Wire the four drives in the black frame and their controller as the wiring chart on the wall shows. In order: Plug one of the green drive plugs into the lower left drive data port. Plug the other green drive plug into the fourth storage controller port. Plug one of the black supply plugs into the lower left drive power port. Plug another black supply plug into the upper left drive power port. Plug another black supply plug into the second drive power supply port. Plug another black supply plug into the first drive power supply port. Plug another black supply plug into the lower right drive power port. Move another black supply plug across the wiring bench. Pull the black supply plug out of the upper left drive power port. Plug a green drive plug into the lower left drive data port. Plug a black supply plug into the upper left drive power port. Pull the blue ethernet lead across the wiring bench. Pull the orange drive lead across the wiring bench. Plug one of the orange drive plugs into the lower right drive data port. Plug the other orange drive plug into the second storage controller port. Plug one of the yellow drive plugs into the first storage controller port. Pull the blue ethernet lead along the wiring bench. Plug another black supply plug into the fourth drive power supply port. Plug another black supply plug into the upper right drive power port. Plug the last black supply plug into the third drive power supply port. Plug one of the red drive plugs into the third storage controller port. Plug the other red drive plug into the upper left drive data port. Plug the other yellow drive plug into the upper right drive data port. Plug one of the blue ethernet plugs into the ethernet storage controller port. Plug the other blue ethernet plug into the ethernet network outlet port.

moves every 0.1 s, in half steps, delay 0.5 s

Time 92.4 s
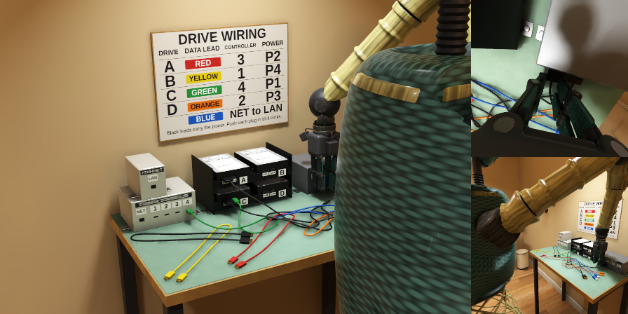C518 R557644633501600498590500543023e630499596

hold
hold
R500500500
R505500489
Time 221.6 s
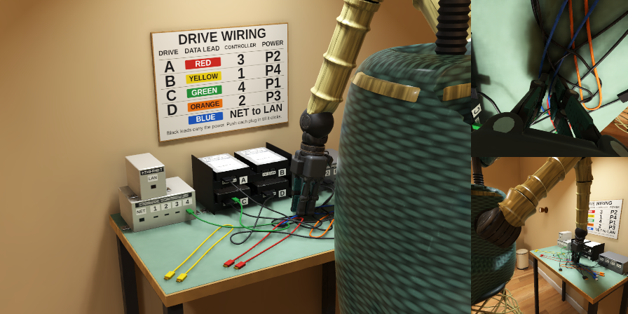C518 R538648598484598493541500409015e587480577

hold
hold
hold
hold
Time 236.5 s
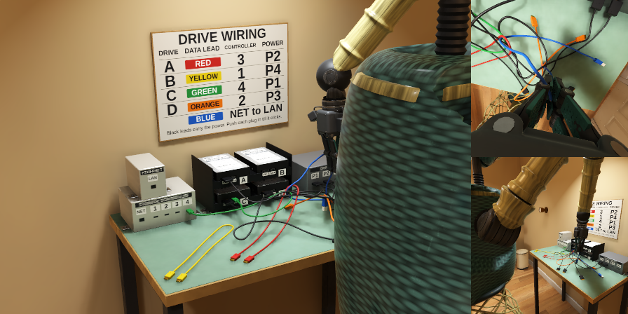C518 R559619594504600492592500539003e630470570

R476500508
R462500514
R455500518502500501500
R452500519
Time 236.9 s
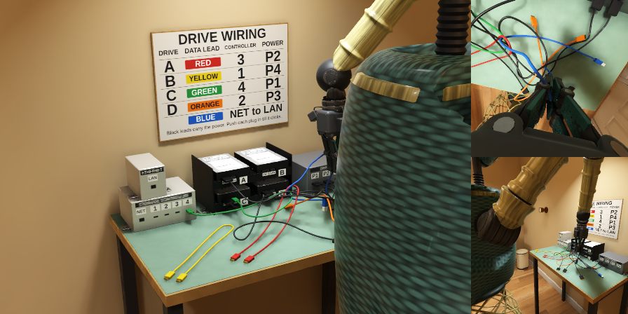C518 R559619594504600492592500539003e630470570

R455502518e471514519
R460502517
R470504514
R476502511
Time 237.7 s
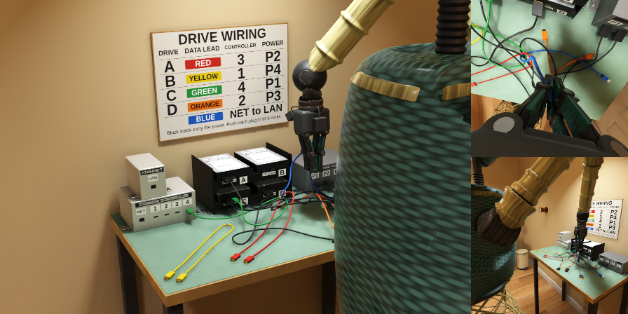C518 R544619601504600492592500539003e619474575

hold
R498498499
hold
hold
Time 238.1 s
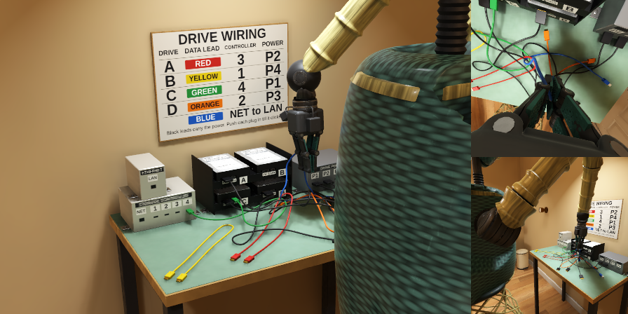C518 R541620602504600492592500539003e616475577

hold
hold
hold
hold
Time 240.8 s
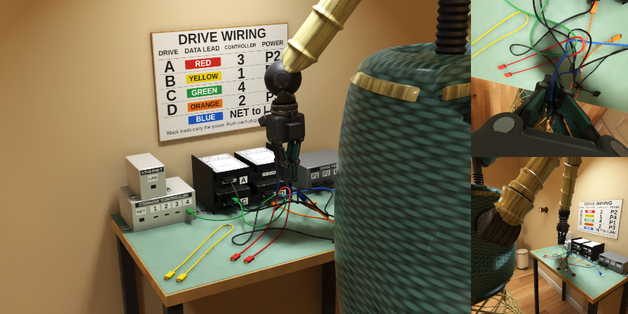C518 R525615572503600492592500539003e600466564

R494494494
R486490488
R478486483
R474482481
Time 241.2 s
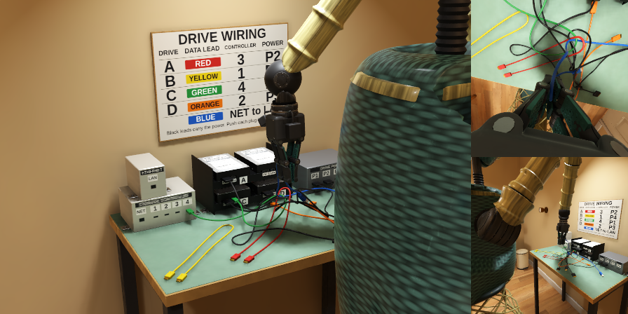C518 R525615572503600492592500539003e600466564

R478482483
R483486486
R488492490
R490494493
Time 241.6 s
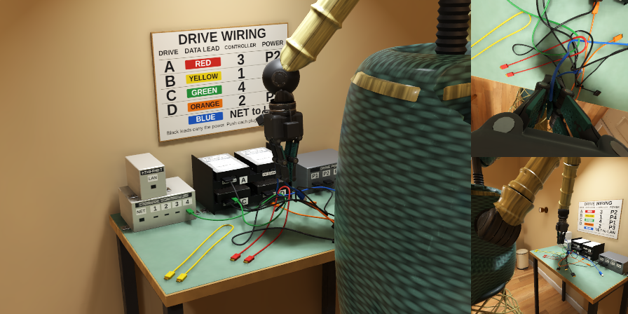C518 R523614571503600492592500539003e599466563

R493496496
hold
hold
hold
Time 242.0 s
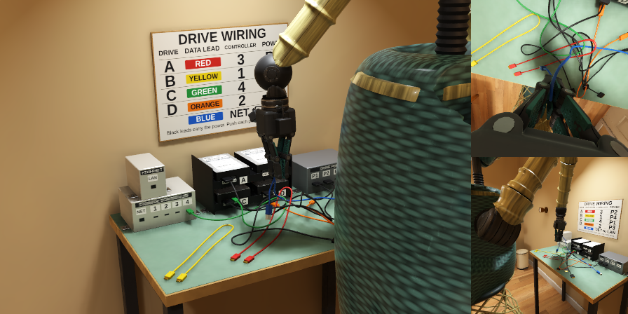C518 R519611567503600492592500539003e597464561

hold
hold
hold
hold
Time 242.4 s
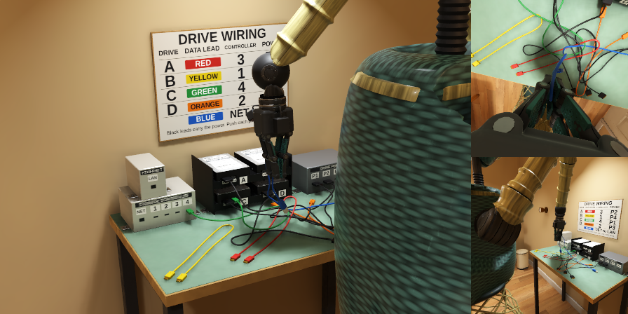C518 R517610567503600492592500539003e596464560

hold
hold
hold
hold
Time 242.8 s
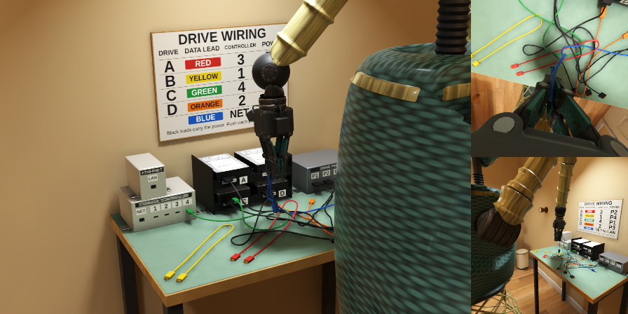C518 R517610567503600492592500539003e596464560

hold
hold
hold
R495476497
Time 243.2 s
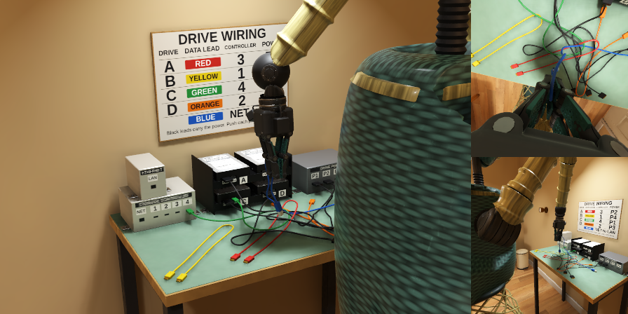C518 R517610567503600492592500539003e596464560

R489448495
R481422492e535484482
R474408492
R468400491
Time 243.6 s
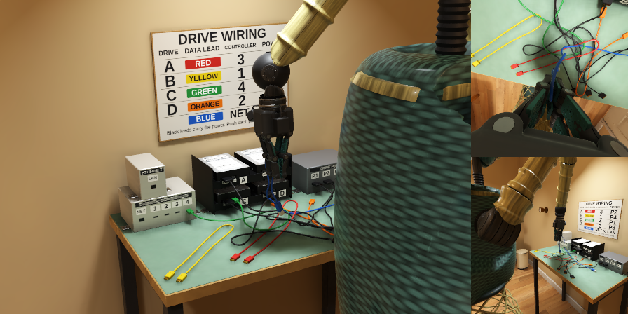C518 R517610567503600492592500539003e596464560

R466400490498500499500
R464400489e518484476
R463404488e513488480
R460404488e506488476
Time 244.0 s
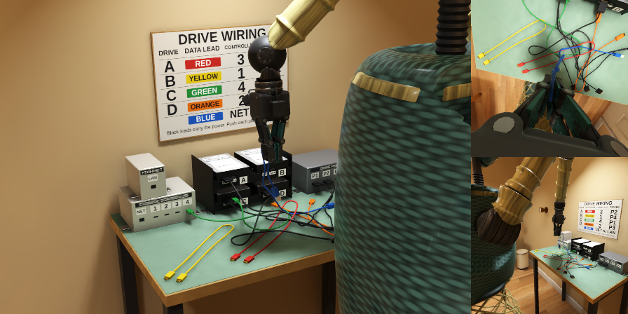C518 R514598566503600493592500539003e601461557

R460408488e499488476
R464420486e494490480
R471438490
R480456494
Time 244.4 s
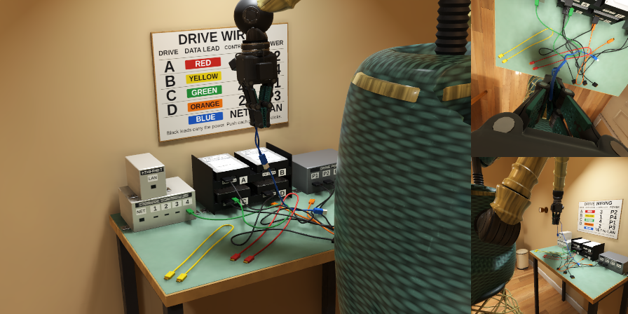C518 R507576563503600492592500539003e606457551

R486468496
R491484496
hold
hold
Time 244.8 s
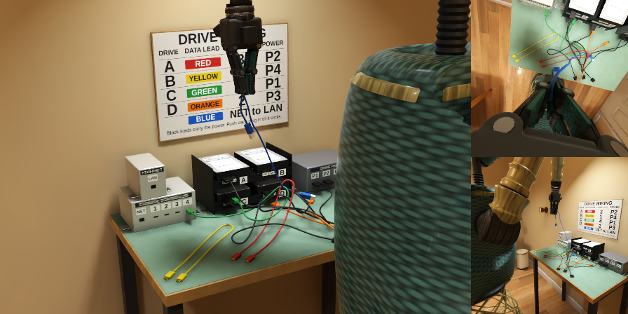C518 R499557561503600492592500539003e607454545

hold
R501498498
hold
hold
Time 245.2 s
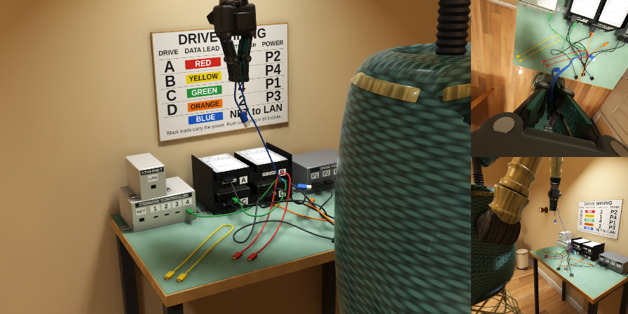C518 R497552560504600492592500539003e606453543

hold
R489498495
R477496487
R464494481
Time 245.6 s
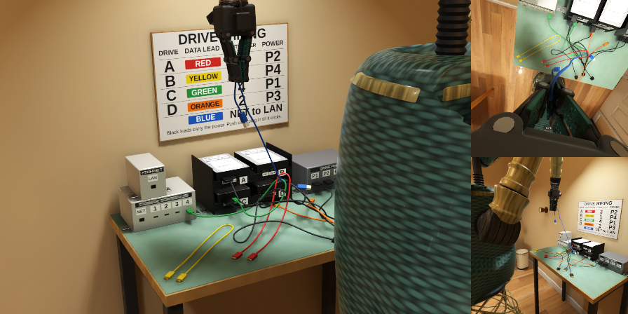C518 R497552560503600492592500539003e606453543

R459494478
R458492477e464502496
R458494477
R463494480
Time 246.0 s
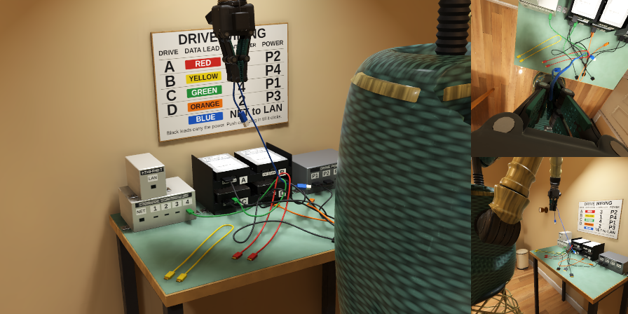C518 R495551559503600492592500539003e605453543

R470496483
R479496489
R486498493
hold
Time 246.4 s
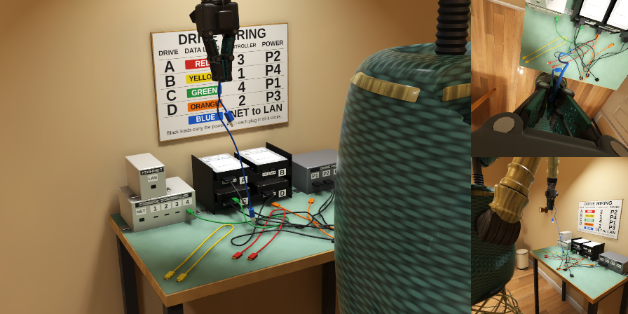C518 R487550555504600492592500539003e598453541

hold
hold
hold
hold
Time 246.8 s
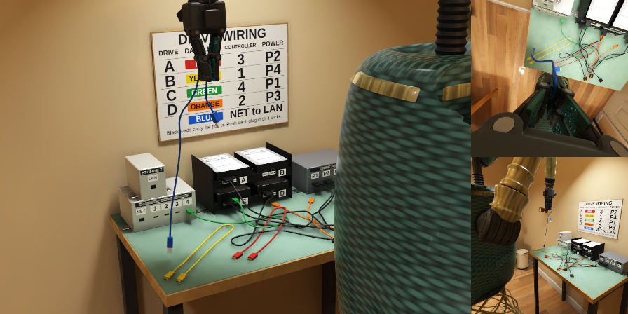C518 R481549552504600492592500539003e592454539

hold
hold
hold
hold
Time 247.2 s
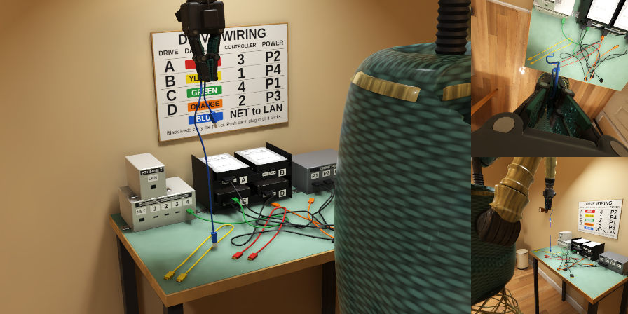C518 R480549551503600492592500539003e591454539

hold
hold
hold
hold
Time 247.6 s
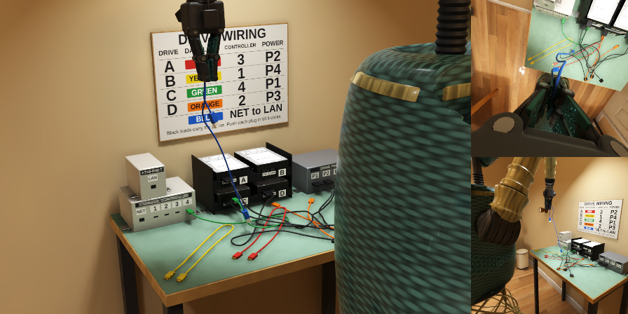C518 R480549551503600492592500539003e591454539

hold
hold
hold
hold
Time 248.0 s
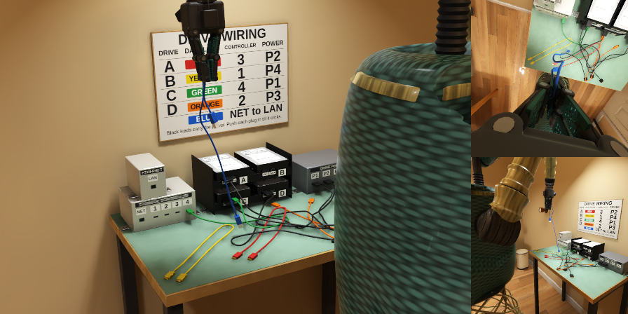C518 R480549551503600492592500539003e591454539

hold
hold
hold
hold
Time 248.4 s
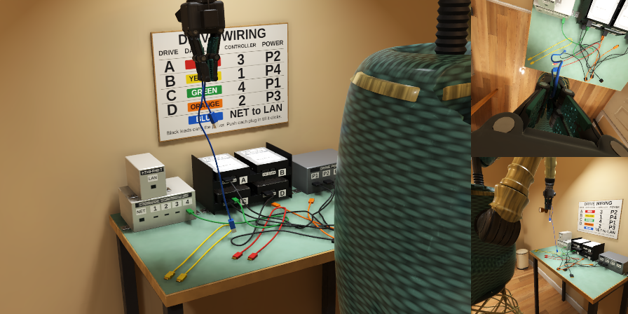C518 R480549551503600492592500539003e591454539

hold
hold
hold
hold
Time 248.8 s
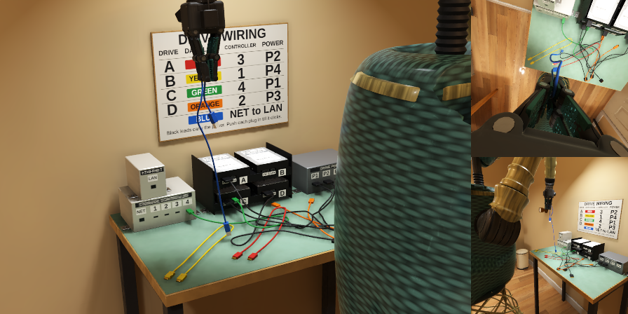C518 R480549551503600492592500539003e591454539

hold
hold
hold
hold
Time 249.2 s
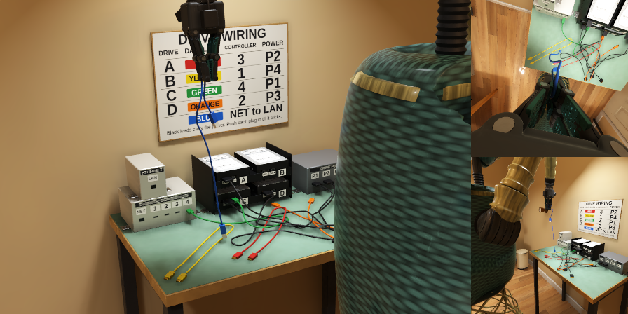C518 R480549551503600492592500539003e591454539

hold
hold
hold
hold
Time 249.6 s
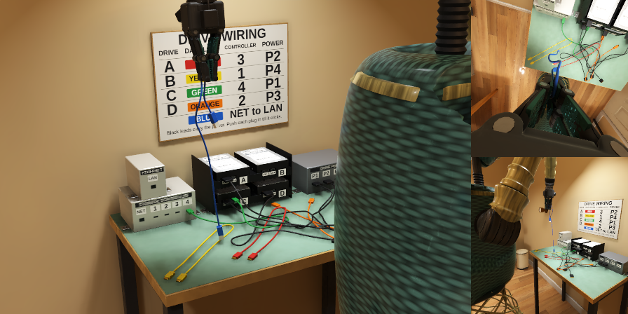C518 R480549551503600492592500539003e591454539

hold
hold
hold
hold
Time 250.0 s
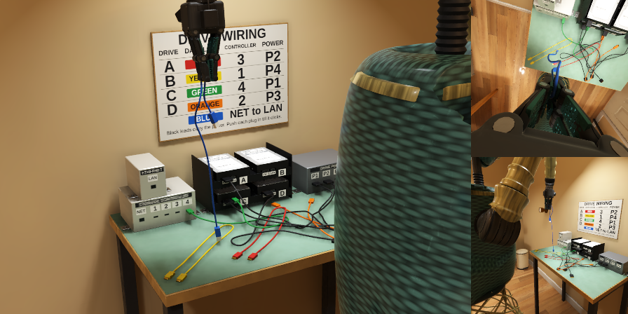C518 R480549551503600492592500539003e591454539

hold
hold
hold
hold
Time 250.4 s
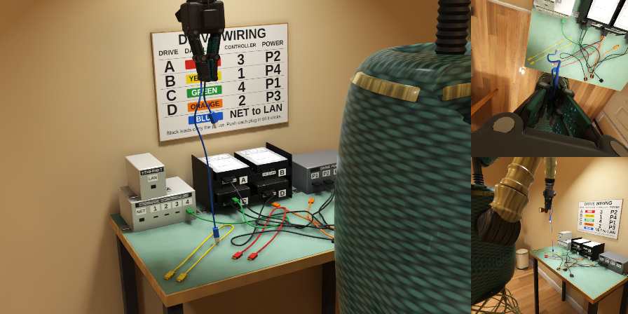C518 R480549551503600492592500539003e591454539

hold
hold
hold
hold
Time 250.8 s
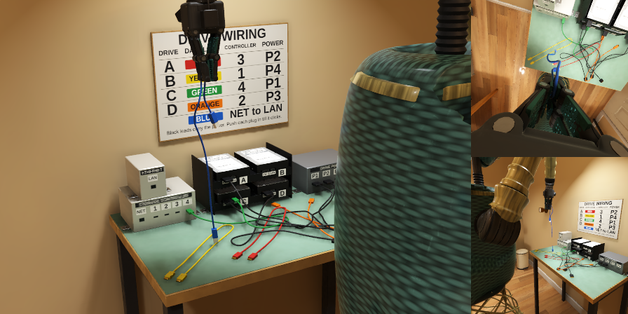C518 R480549551503600492592500539003e591454539

hold
hold
hold
hold
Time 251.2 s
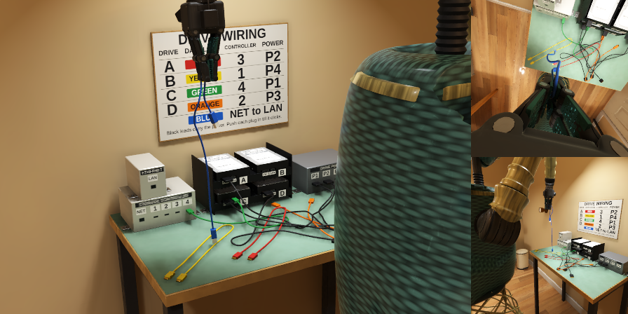C518 R480549551503600492592500539003e591454539

hold
hold
hold
R501484498
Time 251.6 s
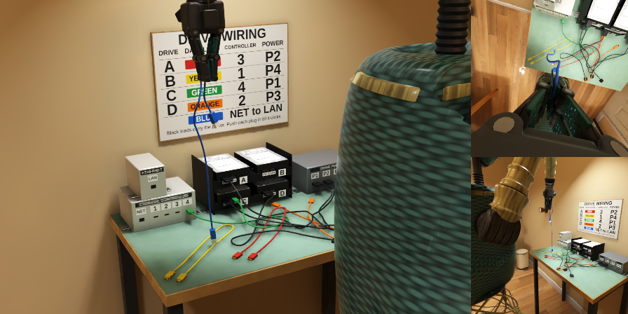C518 R480549551503600492592500539003e591454539

R507468497
R514454497
R522448500e532492495
R537444505e547492497
R556448510e567498518
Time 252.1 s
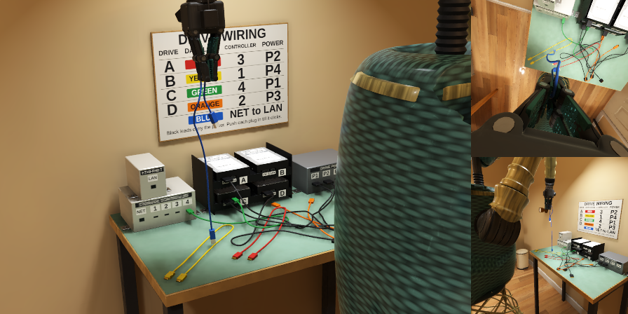C518 R480549551503600492592500539003e591454539

R576458516e589510544
R591472526e602522564
R596484532e607536574
R596490536e602538567
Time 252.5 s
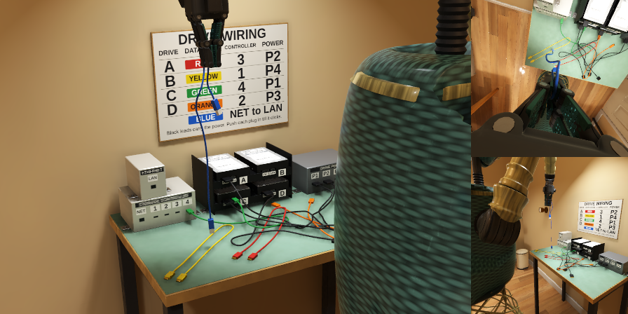C518 R483540551503600492592500539003e596452538

R594494540e598544562
R592494541e596548558
R593496544e591546543
R592498546e591556547
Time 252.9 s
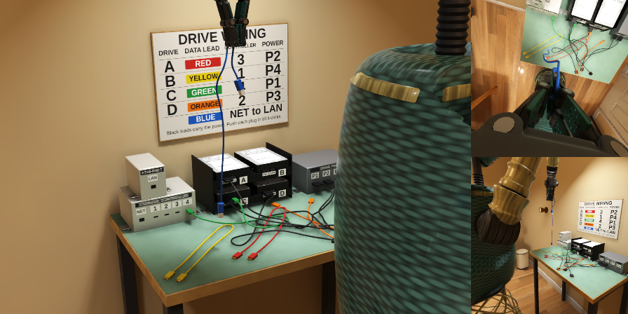C518 R498531555503600492592501539003e615454545

R592500546e590558542
R591502547e586548522
R590500549e583542509
R590500549e580542505
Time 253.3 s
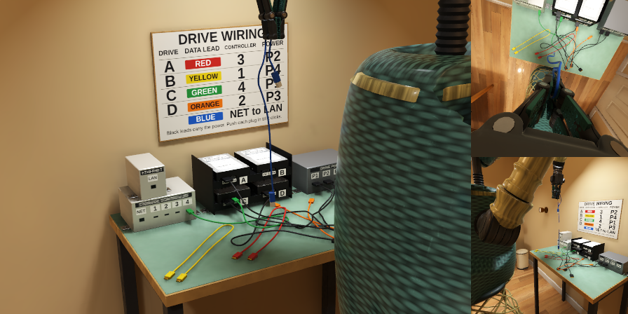C518 R519529563503600492592501539003e637463559

R588502552e576544504
R587504557e572546504
R583506559e566548505
R578508563e559548505
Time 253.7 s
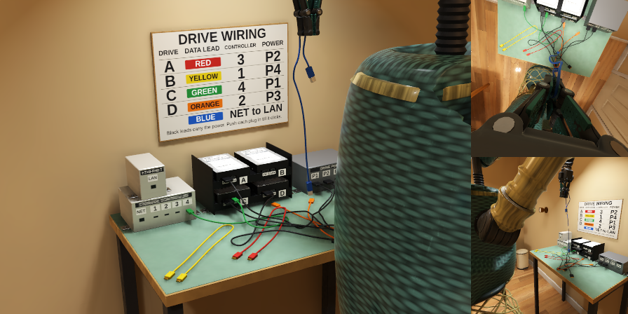C518 R539529573503600491592501539003e657475567

R566510564e546542506
R554512564e535538509
R541514558
R531518551
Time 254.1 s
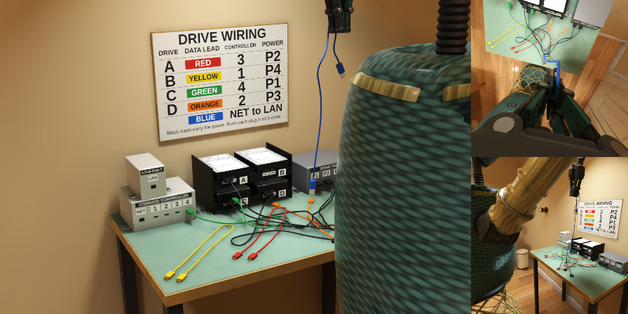C518 R559530585503600491592501539003e675485568

R522522543
R516524534
R510524528
R506524520
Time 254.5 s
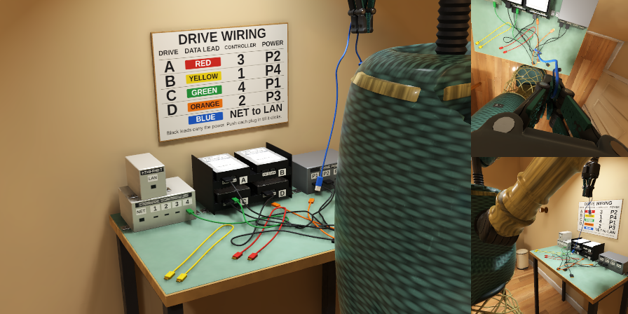C518 R574532598503600491592501539003e686495570

R501522513
R500518507e505514508
hold
R499502502
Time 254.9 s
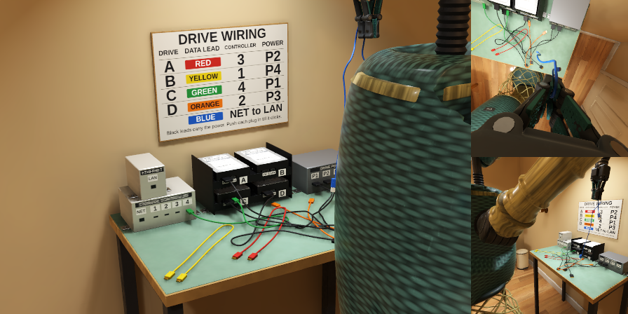C518 R580536608503600491592500539003e688499571

hold
hold
hold
hold
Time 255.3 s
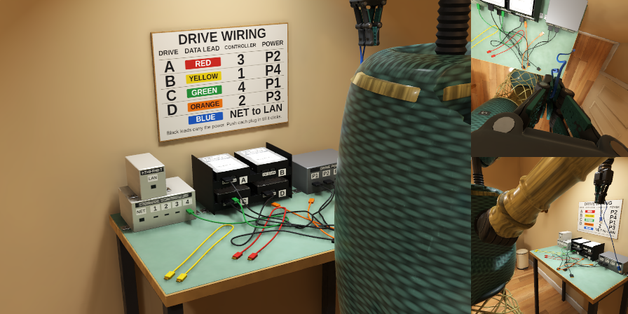C518 R581541611504600492592500539003e689502573

hold
hold
R508520488
R518540476
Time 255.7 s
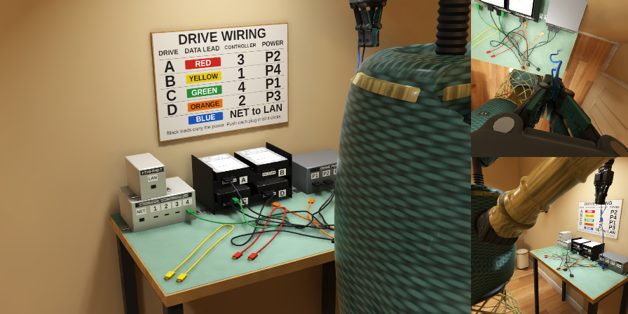C518 R580542612504600492592500539003e689502573

R530556458502498501500
R538562441
R540558428500496500500e557574497
R540552421498494499500e554588504
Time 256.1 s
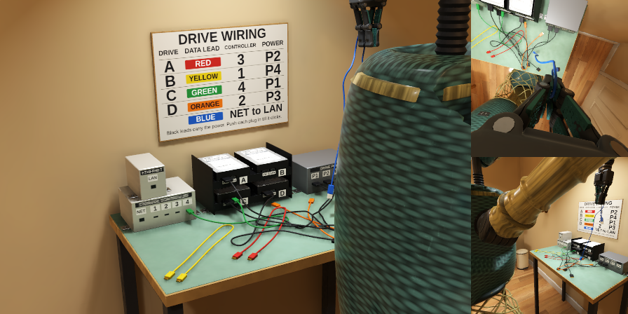C518 R580542612504600492592500539003e689502573

R539552423498488499500e550580497
R539556425498480499500e545582496
R539560425498470499500e542588499
R538564434498462499500e538580494
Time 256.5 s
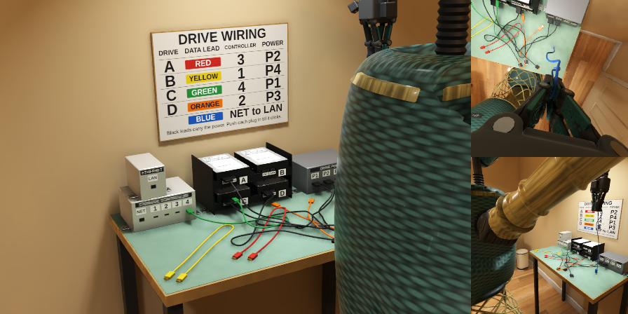C518 R586553603503600493592500540003e698510571

R539570447498450499500e537578488
R540570457498438499500
R538562475498430499500
R533552493499428497500
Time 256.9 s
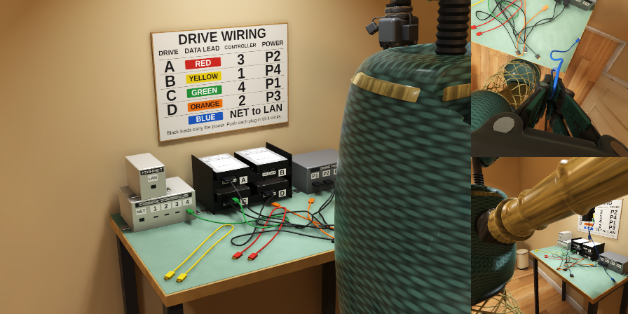C518 R595565587504600494588500548003e709529571

R529544507501426498500
R526538515500426500500
R526534519500426500500
R521532523501428498500
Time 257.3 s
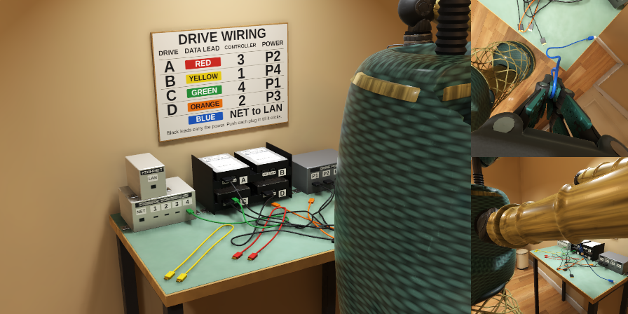C518 R604580575506600495564500577003e718547568

R515530529503428499500
R511530531503426499500
R507530533501426498500
R502530537500426500500
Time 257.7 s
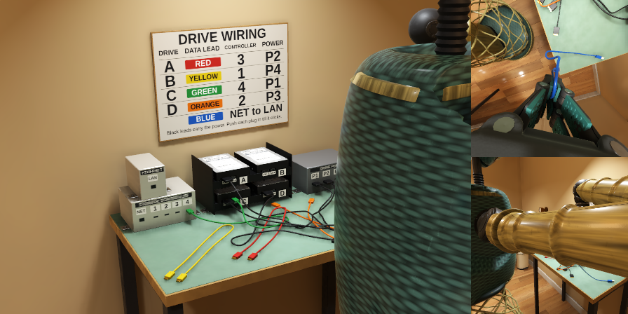C518 R611590575508600498514500599003e723560565

R496528543502426501500
R492528545502426501500
R486528551502426501500
R482528557503426499500
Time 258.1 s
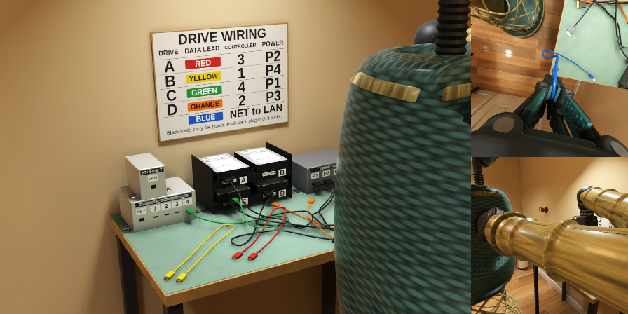C518 R615598581508600503460500592003e725569562

R473528566503426499500
R467528576503428499500
R460528584503436502500
R456528589505444503500
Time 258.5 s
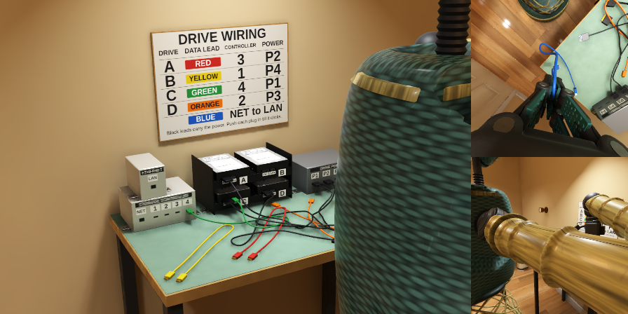C518 R615604590505600507418500557003e726572560

R454524589505454503500
R453520586506462502500
R458516575506470502500
R464512562505478503500
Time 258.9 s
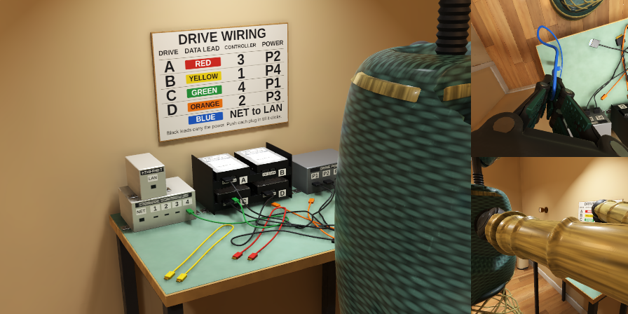C518 R610611605501600509400501505003e723565565

R473508545505486503500
R481504528503492502500
R488500514
hold
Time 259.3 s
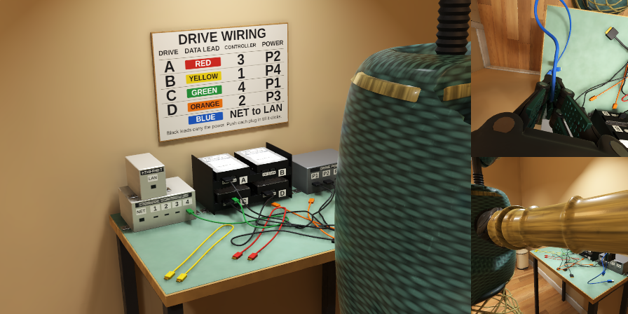C518 R601617624497599510405501470003e714551574

hold
hold
hold
hold
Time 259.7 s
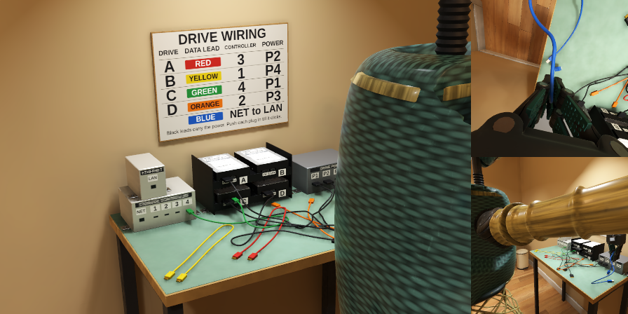C518 R595619634495599512409500458003e707545580

hold
hold
hold
hold
